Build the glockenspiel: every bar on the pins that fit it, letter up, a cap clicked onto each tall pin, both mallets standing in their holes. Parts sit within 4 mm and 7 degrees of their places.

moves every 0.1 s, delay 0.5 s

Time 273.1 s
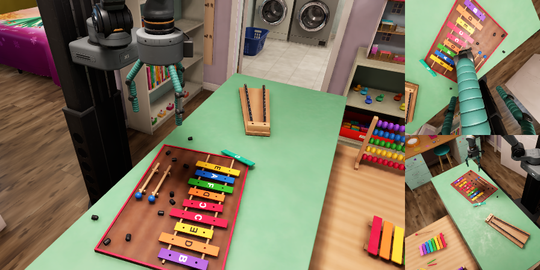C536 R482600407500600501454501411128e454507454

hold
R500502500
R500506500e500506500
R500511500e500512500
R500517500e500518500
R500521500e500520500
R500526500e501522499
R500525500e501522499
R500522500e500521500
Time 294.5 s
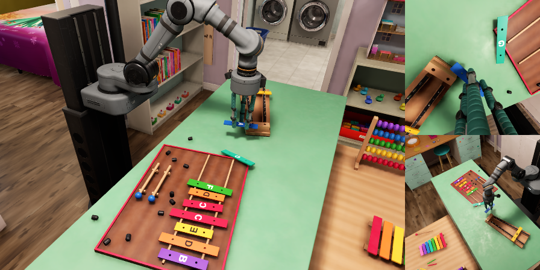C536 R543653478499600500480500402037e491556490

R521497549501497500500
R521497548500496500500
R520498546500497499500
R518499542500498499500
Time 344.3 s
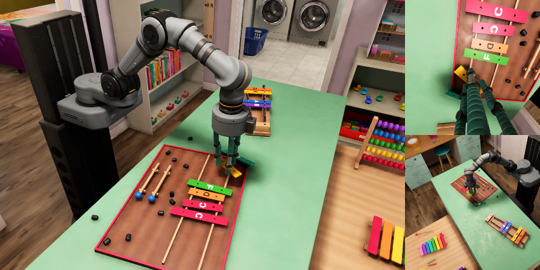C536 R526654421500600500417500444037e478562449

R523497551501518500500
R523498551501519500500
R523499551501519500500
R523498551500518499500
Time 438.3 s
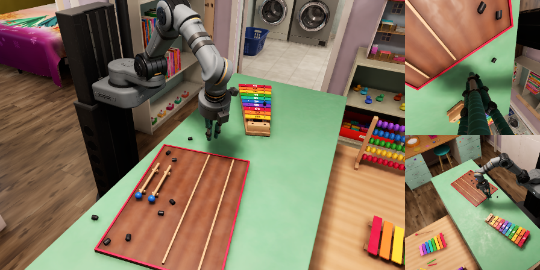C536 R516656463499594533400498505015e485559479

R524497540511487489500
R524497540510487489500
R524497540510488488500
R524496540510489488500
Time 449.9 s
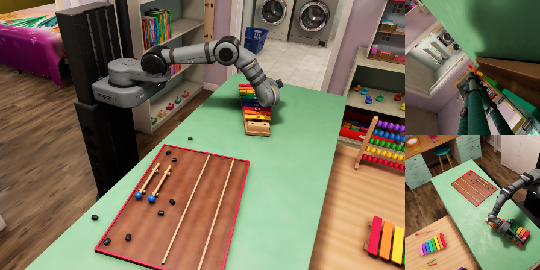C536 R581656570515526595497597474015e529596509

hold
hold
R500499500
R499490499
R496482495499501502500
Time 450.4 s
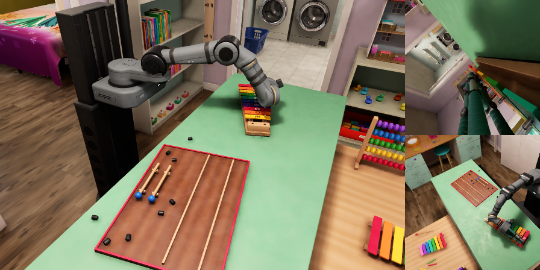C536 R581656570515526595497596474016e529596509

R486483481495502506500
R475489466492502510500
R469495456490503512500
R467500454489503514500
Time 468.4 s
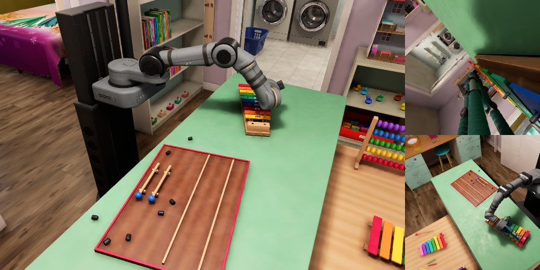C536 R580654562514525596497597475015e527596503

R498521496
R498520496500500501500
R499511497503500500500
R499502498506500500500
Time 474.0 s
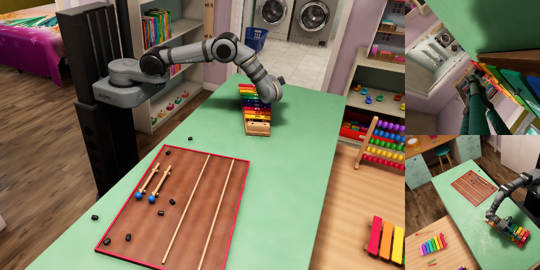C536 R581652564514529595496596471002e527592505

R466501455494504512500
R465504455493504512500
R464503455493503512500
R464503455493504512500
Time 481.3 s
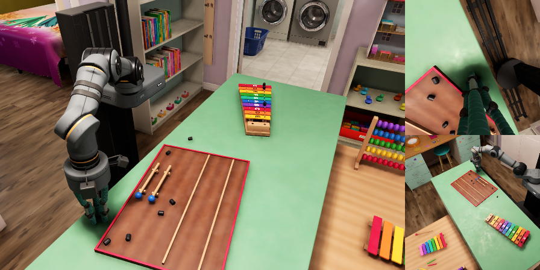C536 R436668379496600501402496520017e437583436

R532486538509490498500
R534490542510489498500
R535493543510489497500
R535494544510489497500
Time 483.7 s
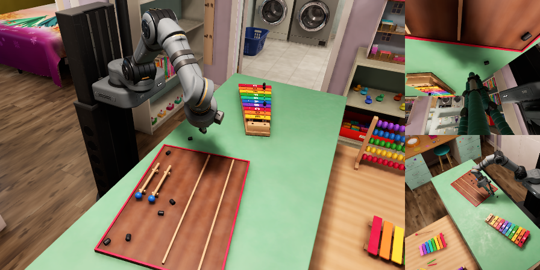C536 R509651468506578563421542455015e476564464

R535499543508494489500
R535498542508494489500
R535498542508495489500
R535498543508495489500
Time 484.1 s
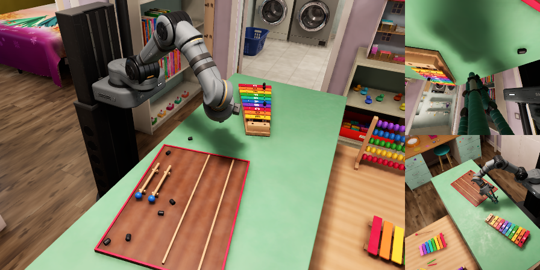C536 R525651487509568573434558453015e486567468

R534497543508495488500
R534497543508495488500
R535497542507496488500
R535497542507497488500
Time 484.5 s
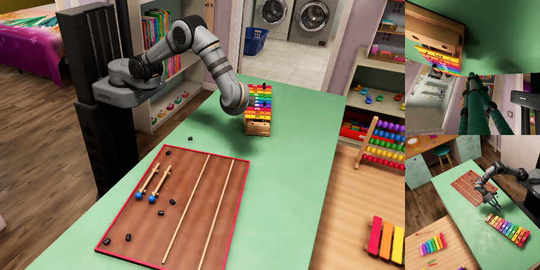C536 R540650505510558581449573455015e497571474

R535497542507497488500
R534497542508497488500
R533498540507498488500
R530499536506499489500
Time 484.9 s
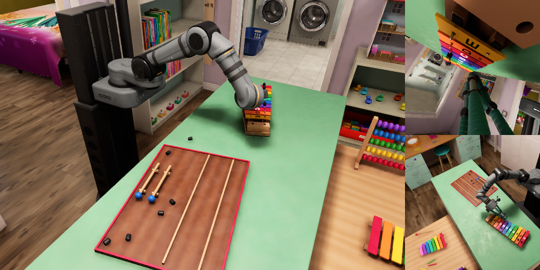C536 R554649524511546588466585460015e508578481

R521503525505499492500
R512507513503500495500
R505505504
hold
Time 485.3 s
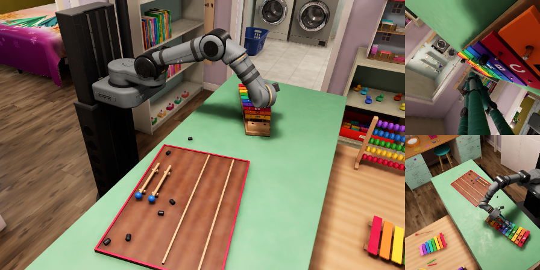C536 R569648542513534593484594469015e518586491

hold
R500501499500500500500
hold
hold
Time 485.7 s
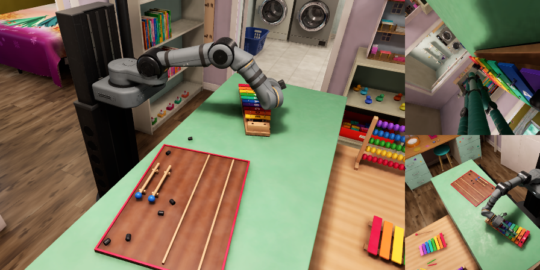C536 R579649554514525596496597475015e525595497

hold
hold
hold
hold
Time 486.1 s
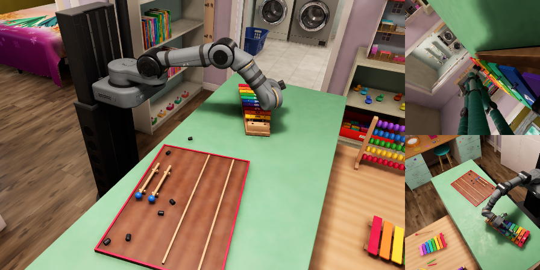C536 R579650554515525596496597475015e525595497

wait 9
R499504501
R499508502
R499509502
R500507501
R500507499
R500508498
R499514497497500500500
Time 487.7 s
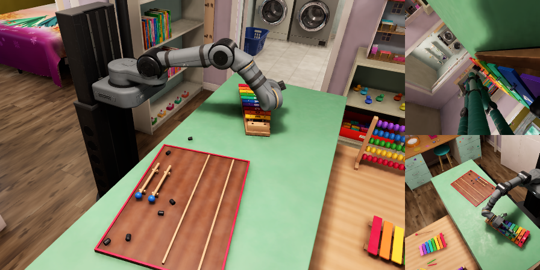C536 R579650554515525596496597475015e525595497

R498517496495500501500
R498517497494500501500
R498519497494500501500
R498519497
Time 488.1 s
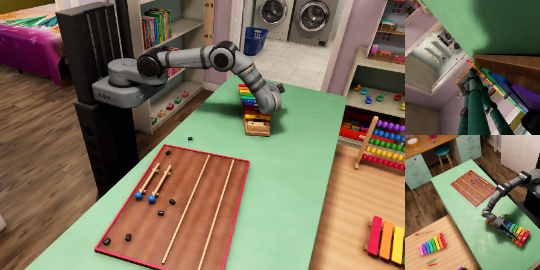C536 R579654554515524596496597476015e526598497

R498518497
R498509497498499501500
R499501498501499501500
R499499498501499500500
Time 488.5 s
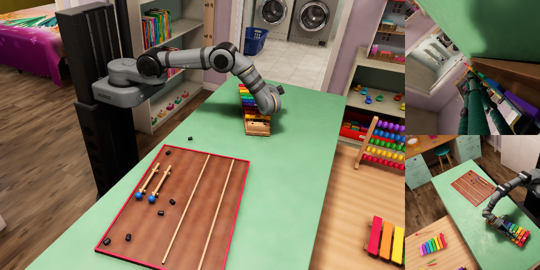C536 R579656554515527595496596473015e526599497

R499498498
hold
hold
hold
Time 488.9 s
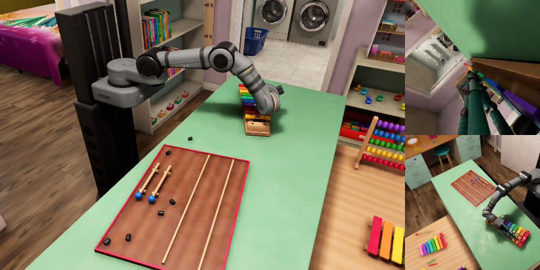C536 R579656554516527595496596473015e526598497

R499500499501500500510
R499500499501500500505
hold
hold
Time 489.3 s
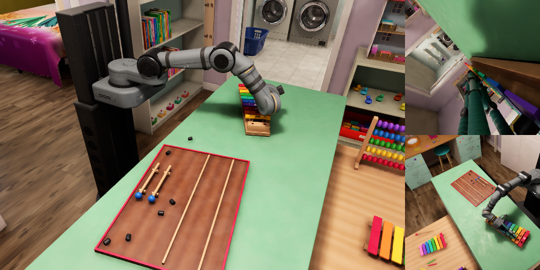C536 R579656554515526595496596474015e526598497

hold
R500497499500500500500
R501492500
R502490503500501500500
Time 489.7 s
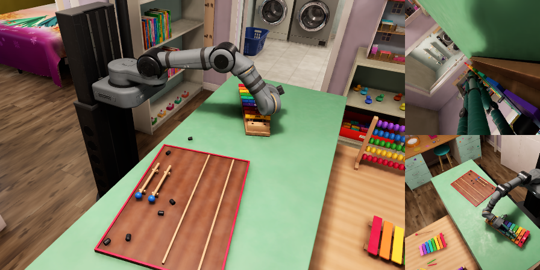C536 R579656554515526595497597474020e526598497

R502491508
R501494508
hold
hold
R500500499500499500480
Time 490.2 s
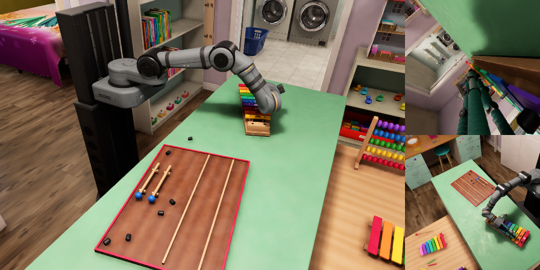C536 R579654554515526595497596474020e525597497

R501502500
R501505500
R500508500499500500500
R499511499498500500500
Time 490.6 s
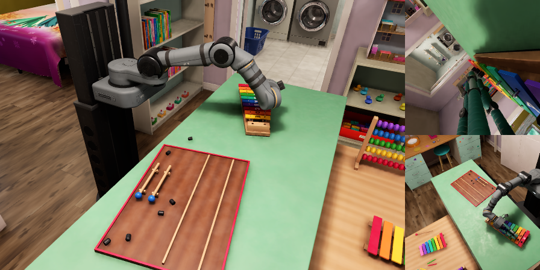C536 R579652556515526595496596474020e525594499

R499514499496500500500
R499517498495500500500
R499521497494500501500
R499521497
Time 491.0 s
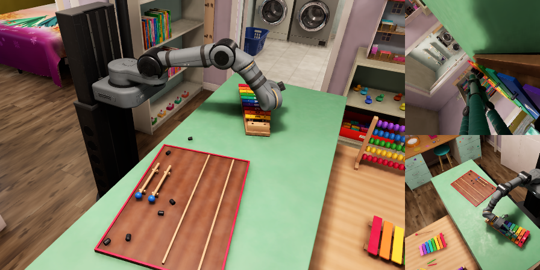C536 R579653556514527595496596474002e526596499

R499520497
R500511498499499501500
R501501499501499501500
R501496499501499501500
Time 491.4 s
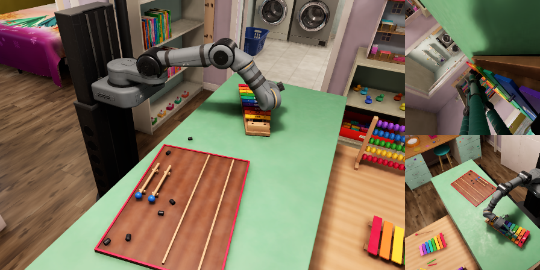C536 R579654556515528595497596472002e526596499

R501493499501500500500
R500493499
hold
hold
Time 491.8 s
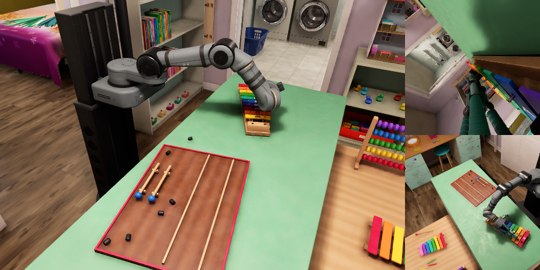C536 R579654556515527595497596473002e526596499

hold
hold
R499492499499500499519
R497484495498500499500
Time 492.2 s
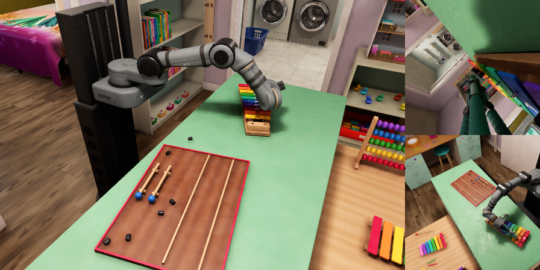C536 R579652556515527595497596474002e525595499

R489483481495499498500
R480488466492499497500
R475495456490498496500
R473500454488497495500
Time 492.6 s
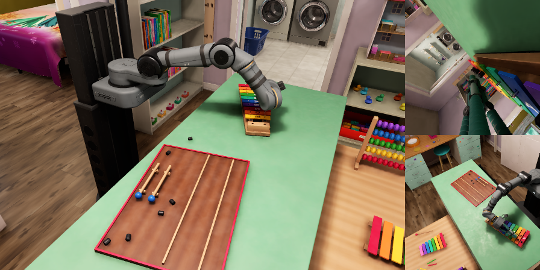C536 R579652556515527595497596474002e525595499

R472503454488497495500
R472503453488497496500
R472504452488496496500
R472504452488496496500
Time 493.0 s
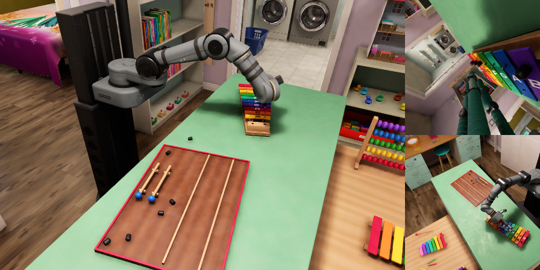C536 R573646546516534593501594465021e520586495

R472504452488496496500
R472504452487496496500
R472504453487496497500
R472504453488495497500
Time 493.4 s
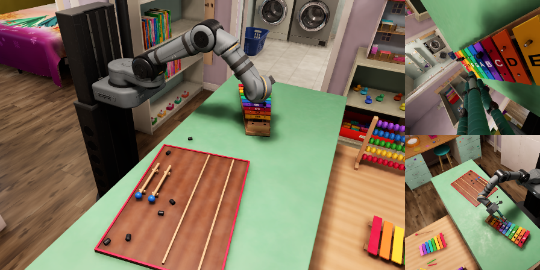C536 R562646526515549586509586449021e510576486

R472504453488495497500
R472504452488495497500
R472503453488495497500
R472504453488495498500
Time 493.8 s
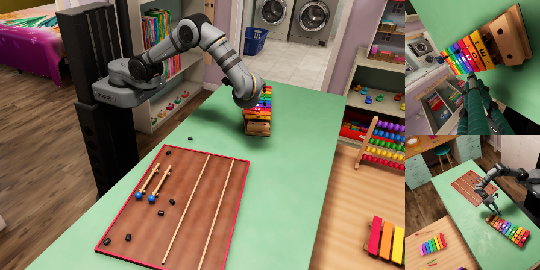C536 R549648506515563576517574435021e499570478

R472504453487495498500
R472504453488494498500
R471503453488494498500
R472504453488494499500
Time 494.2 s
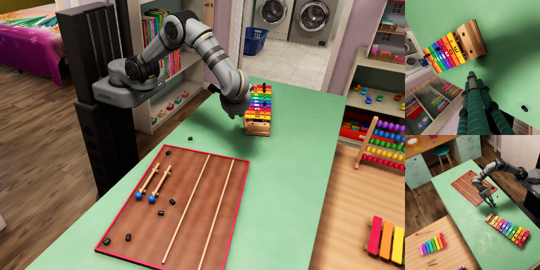C536 R537650485514575565525561425021e490567472

R472504453488494499500
R472504453488494499500
R472504453487495499500
R472504453487494500500
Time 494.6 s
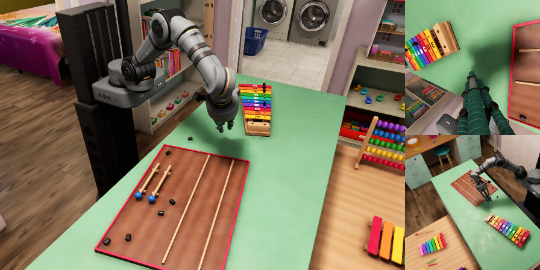C536 R525651465512585552534546418021e482564467

R472504453488494500500
R472504453488494500500
R471504453488494500500
R471504453488494501500
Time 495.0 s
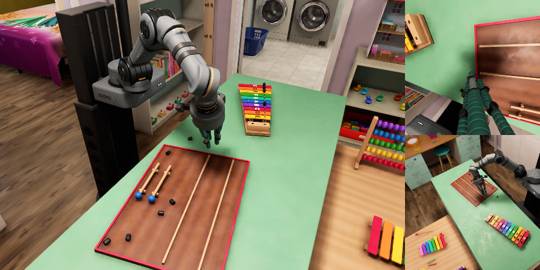C536 R513653445510592537542530414021e474564462

R472504453488494501500
R472504453488493501500
R473504455488493501500
R476505459489495501500
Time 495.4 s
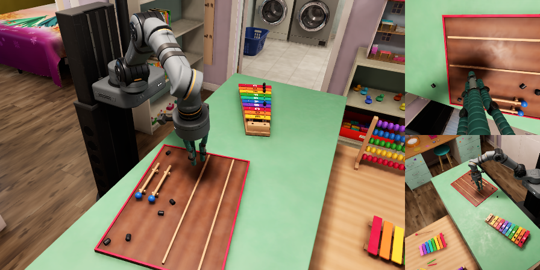C536 R500655425508598521550514415021e467564458

R484507472492496501500
R491509484495498501500
R497506494
R499502499499500500500
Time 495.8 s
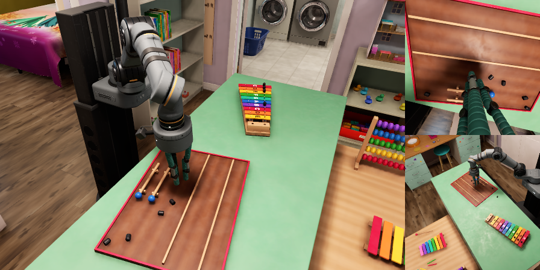C536 R488657404505600505558501419021e461566453

R500500500
hold
hold
hold
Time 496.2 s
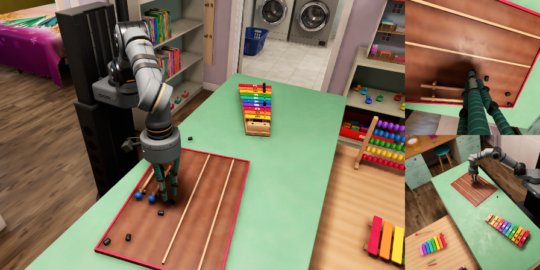C536 R482660394504600495562494422021e458569449

hold
R504506503
R507512506499501500500
R506513505
R502510502
R499508500
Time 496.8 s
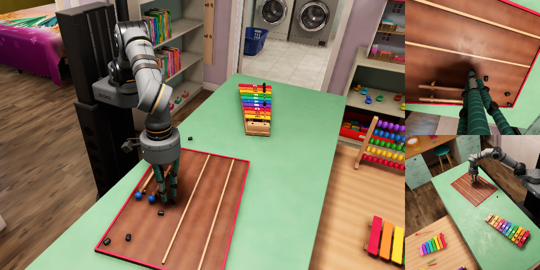C536 R482660394504600495562493422021e458568449

R499506500
R500503500
R500501500
hold
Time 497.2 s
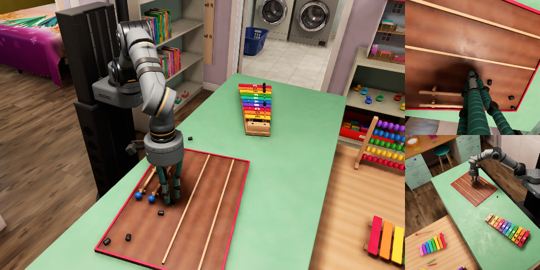C536 R484664395504600494562493422021e459568450

hold
hold
hold
hold
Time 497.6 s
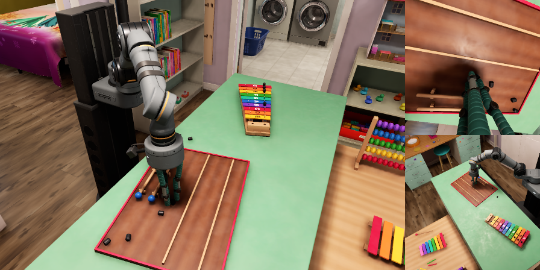C536 R483666395504600494562493422021e459569449

hold
hold
R500501499500500500488
R501501499
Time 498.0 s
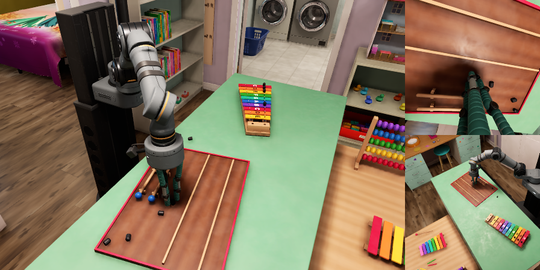C536 R483666395504600494562493422021e459569449

hold
R501499499500500500500
R501492501501500500500
R503484505502501500500
R511481519505503499500
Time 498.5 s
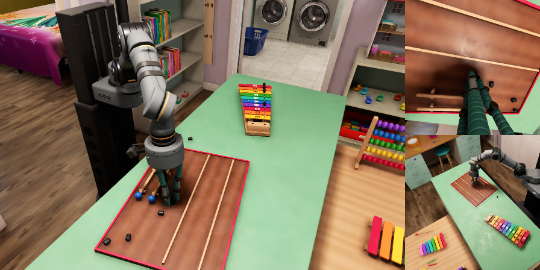C536 R483666395504600494562493422020e459569449

R520483533509505499500
R526488542511506499500
R529493546513506499500
R529496548514507499500
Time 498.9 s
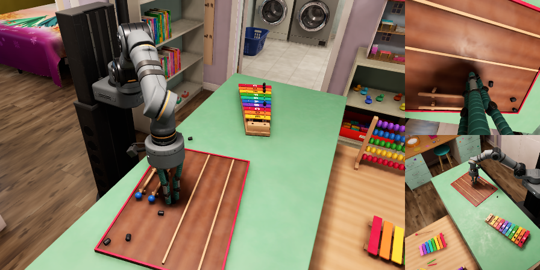C536 R484664396504600495561494421016e460569449

R530497548514507499500
R530497547514507500500
R530496547513506500500
R529497547513506500500
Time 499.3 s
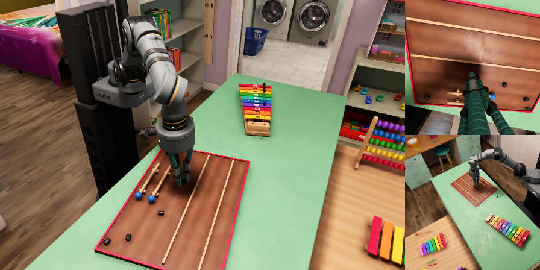C536 R493657410506600507555503417016e462566454

R529497548513507500500
R529497547514507501500
R529496546514506501500
R529497546513506502500
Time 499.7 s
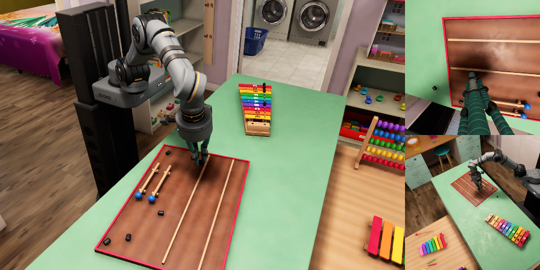C536 R505656430508596526546519413016e469566457

R529497547513506502500
R529496548513505502500
R529496547514505502500
R529497546513506502500
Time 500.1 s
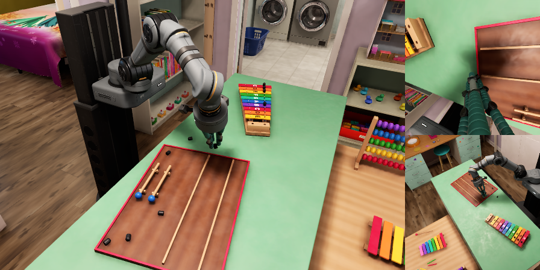C536 R518654450510590543537537415016e476566461

R529497546513506503500
R528497546513505503500
R529497546513504503500
R529496546513504503500
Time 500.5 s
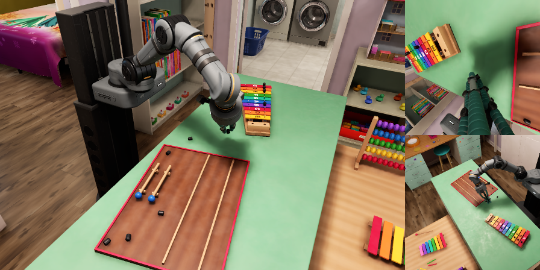C536 R531653471511580558529554421016e484568465

R528497547513505503500
R528497547513505504500
R528497546513504504500
R529497546513503504500
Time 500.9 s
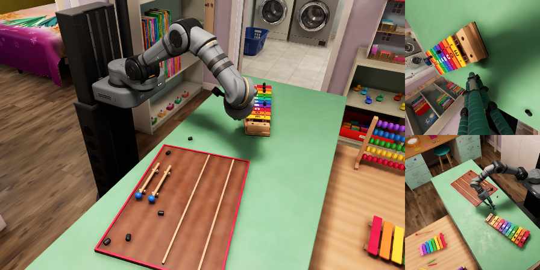C536 R543651491513568572520569431016e493572470

R529497546513503504500
R528497546513503505500
R528497546513503505500
R527497544512503504500
